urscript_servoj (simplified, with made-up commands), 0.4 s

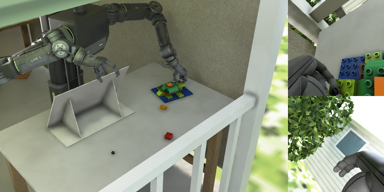R joints 126 98 -103 128 79 -48 23, 468 -342 415, 48 13 -87, 84 22 50, 69, tips 13 -1 104, 20 80 105, 5 80 105, -8 34 55, -18 33 50. L joints 75 70 -111 112 30 -48 83, 470 329 46, -5 0 -100, -98 -18 5, 5, tips 15 -25 90, 15 -49 92, 6 -37 57, -8 -35 50, -18 -34 45. Torso joints 763. Base. Camera 1177 -1262 1077, -43 72 -55, 86 51 0
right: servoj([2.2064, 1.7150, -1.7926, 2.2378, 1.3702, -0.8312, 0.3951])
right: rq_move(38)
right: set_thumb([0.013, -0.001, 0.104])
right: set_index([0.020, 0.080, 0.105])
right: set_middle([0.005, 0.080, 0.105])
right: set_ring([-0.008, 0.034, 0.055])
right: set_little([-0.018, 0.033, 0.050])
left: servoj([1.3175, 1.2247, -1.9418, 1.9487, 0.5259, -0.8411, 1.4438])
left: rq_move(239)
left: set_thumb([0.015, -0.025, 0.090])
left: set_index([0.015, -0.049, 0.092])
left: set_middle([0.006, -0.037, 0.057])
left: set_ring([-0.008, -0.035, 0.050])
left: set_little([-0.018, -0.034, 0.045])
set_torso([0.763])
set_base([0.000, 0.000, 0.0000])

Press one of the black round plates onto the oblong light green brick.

right: servoj([2.2056, 1.7117, -1.7937, 2.2350, 1.3695, -0.8301, 0.3960])
right: rq_move(37)
right: set_middle([0.005, 0.081, 0.106])
left: servoj([1.2520, 1.2323, -1.9273, 1.9683, 0.3408, -0.8386, 1.5729])
left: rq_move(255)
left: set_thumb([0.016, -0.030, 0.089])
left: set_index([0.016, -0.045, 0.090])
left: set_middle([0.006, -0.037, 0.056])
left: set_ring([-0.009, -0.035, 0.050])
set_base([0.000, 0.000, -0.0003])
